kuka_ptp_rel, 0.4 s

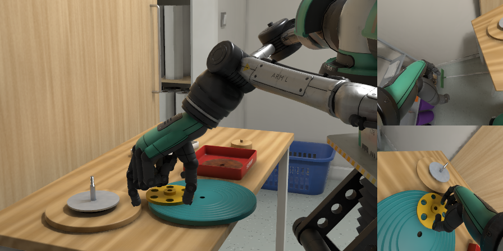R joints 45 78 -73 129 26 -55 72, 398 -249 861, -1 2 -100, 100 -2 -1, 22, tips 16 21 106, 17 73 107, 6 43 74, -10 40 66, -21 39 59. L joints 62 71 -65 136 47 -76 65, 422 199 1000, 0 0 -100, -100 0 0, 40, tips 15 -9 124, 15 -85 126, 6 -44 74, -10 -40 66, -21 -39 60. Torso joints 308. Base. Camera 416 922 1292, -5 -97 -25, -100 5 -1

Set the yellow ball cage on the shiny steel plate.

R: PTP_REL {A1 -0.57, A2 -0.70, A3 -0.32, A4 -0.50, A5 -1.37, A6 -0.27, A7 0.48}
R: GRIP(22.5)
L: PTP_REL {A1 -0.02, A2 0.07, A3 0.01, A4 0.05, A5 0.00, A6 0.04, A7 0.01}
L: GRIP(40.6)
